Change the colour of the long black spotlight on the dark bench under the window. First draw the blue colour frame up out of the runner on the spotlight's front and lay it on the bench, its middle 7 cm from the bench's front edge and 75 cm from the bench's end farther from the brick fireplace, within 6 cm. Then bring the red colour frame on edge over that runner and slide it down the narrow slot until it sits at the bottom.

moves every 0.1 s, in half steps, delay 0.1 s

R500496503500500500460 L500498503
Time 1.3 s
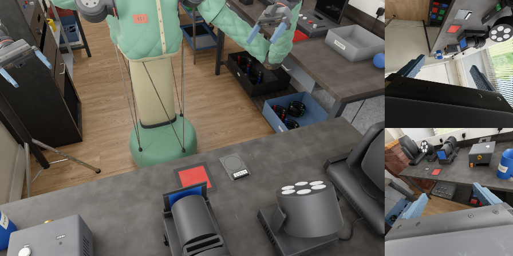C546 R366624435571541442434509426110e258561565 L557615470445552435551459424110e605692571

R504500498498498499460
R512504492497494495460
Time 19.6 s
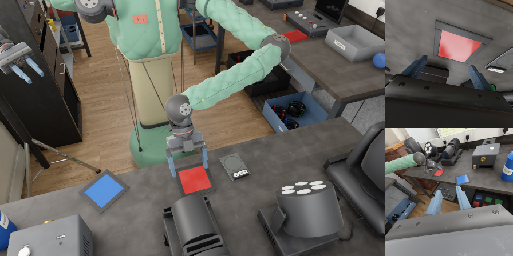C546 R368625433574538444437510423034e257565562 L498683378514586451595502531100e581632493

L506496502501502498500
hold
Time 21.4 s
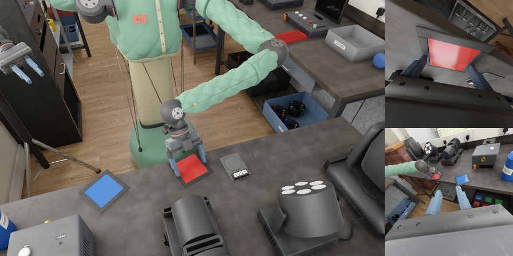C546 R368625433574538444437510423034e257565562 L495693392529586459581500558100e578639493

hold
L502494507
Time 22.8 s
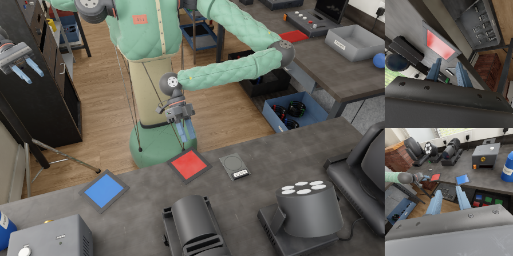C546 R368625433574538444437510423034e257565562 L494683416529566430559545567036e593649509

L498504524466494519500
L501506521466496519500e516536534
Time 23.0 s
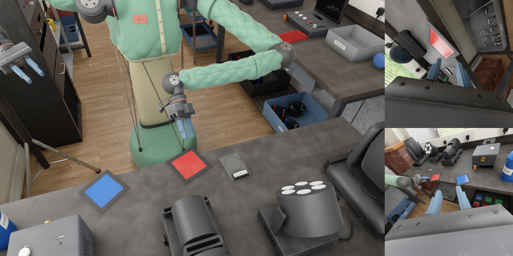C546 R368625433574537444437510423034e257565562 L494684419527558423554557562036e595653513

L501508521466496519500e515540536
L502508517468498520500
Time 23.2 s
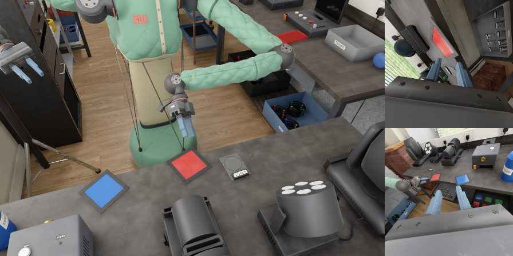C546 R368625433574538444437510423034e257565562 L494684420525552418550566557036e596655515

L501510514468498523500
L503510513467498524500
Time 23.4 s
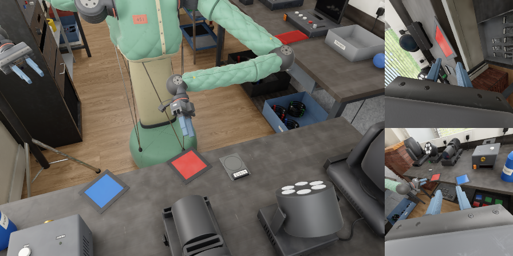C546 R368625433574538444437510423034e257565562 L494686422521542412542578547036e598663521

L505512509468498523500
L505514507468500523500
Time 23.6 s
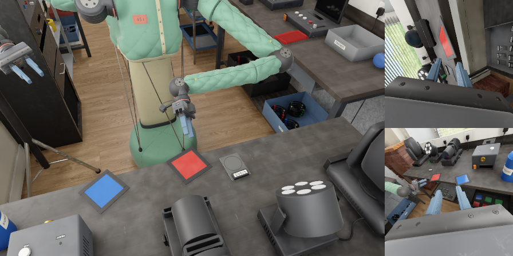C546 R368625433574538444437510423034e257565562 L494687423519533408534586538036e599668526

L506514505470500524500e502544538
L507516504470500527500e501542537
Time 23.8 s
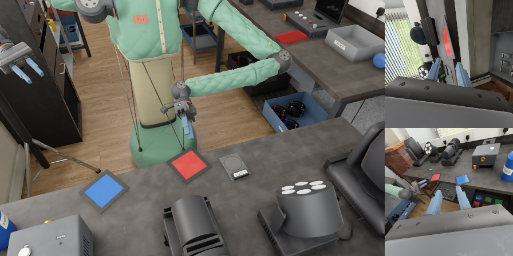C546 R368625433574538444437510423034e257565562 L494689424516524404527592527036e600673531

L508516499470502527500
L507518498473502527500
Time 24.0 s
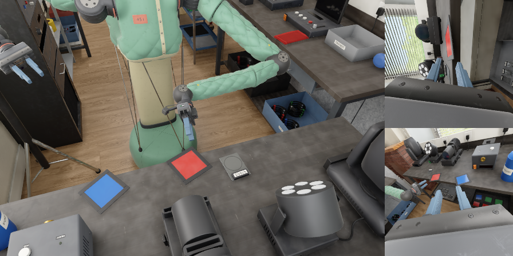C546 R368625433574538444437510423034e257565562 L495691424514515402517597518036e600677535

L507518498474502525500
L506512499481502520500
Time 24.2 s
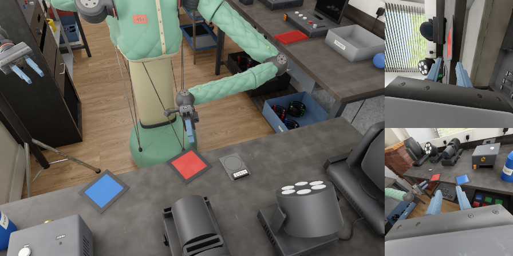C546 R368625433574538444437510423034e257565562 L496693423513507401508599508036e599682539

L507506501487502513500
L504500501
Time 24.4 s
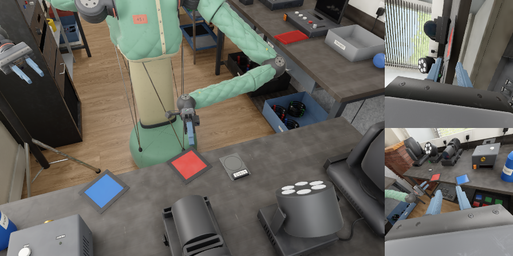C546 R368625433574538444437510423034e257565562 L496694423512501401501600502036e599684541

hold
hold
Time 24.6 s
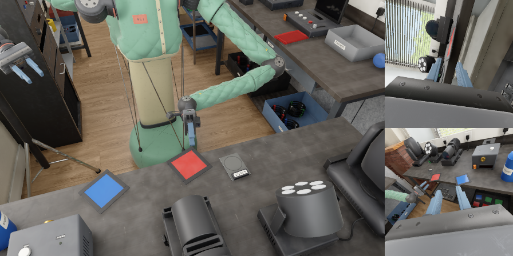C546 R368625433574538444437510423034e257565562 L496695423511500401500600500036e599684541

hold
L503496497
L503496490
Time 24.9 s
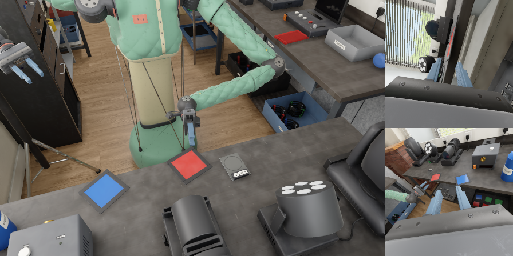C546 R368625433574538444437510423034e257565562 L496695423511500401500600500036e599684541

L503498477500498500500
L504498467e486496473
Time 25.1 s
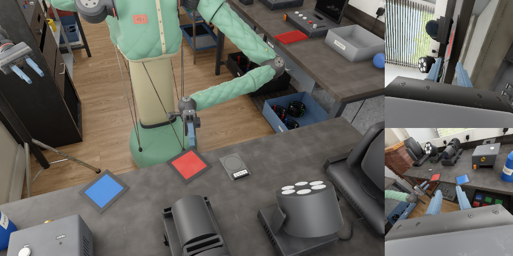C546 R368625433574538444437510423034e257565562 L497694422511500401500600500036e598684540

L503498461500498500500e486494470
L505496463e486494473
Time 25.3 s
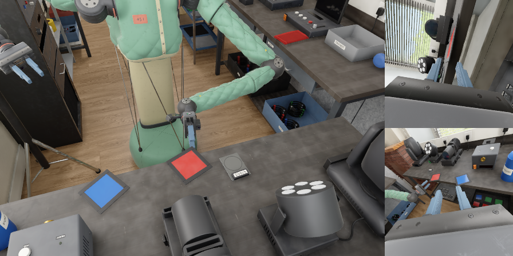C546 R368625433574538444437510423034e257565562 L497695417512500401500600500036e597684537

L504496473
L503496484
